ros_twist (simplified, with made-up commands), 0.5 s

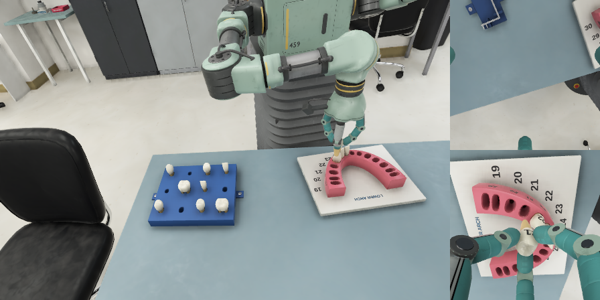R 464 -24 144, 0 0 -100, -84 55 0, 17, tips 0 -14 146, 16 9 146, -15 9 146. L 576 324 290, 0 0 -100, 0 -100 0, 142, tips 0 82 147, 71 -41 147, -71 -41 147. Base. Camera 987 -313 628, -76 -1 -65, 9 99 -13

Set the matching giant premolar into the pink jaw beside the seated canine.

right_twist: {linear: {x: 0.003, y: -0.001, z: -0.073}, angular: {x: 0.02, y: 0.05, z: 0.00}}
right_gripper: {position: 0.003}
right_thumb: {thumb_x: 0.000, thumb_y: -0.002, thumb_z: 0.002}
right_index: {index_x: -0.003, index_y: 0.001, index_z: -0.003}
right_middle: {middle_x: 0.000, middle_y: 0.001, middle_z: 0.002}
left_twist: {linear: {x: 0.000, y: 0.000, z: 0.000}, angular: {x: 0.00, y: 0.00, z: 0.00}}
left_gripper: {position: 0.142}
left_thumb: {thumb_x: 0.000, thumb_y: 0.000, thumb_z: 0.000}
left_index: {index_x: 0.000, index_y: 0.000, index_z: 0.000}
left_middle: {middle_x: 0.000, middle_y: 0.000, middle_z: 0.000}
cmd_vel: {linear: {x: 0.000, y: 0.000}, angular: {z: 0.000}}
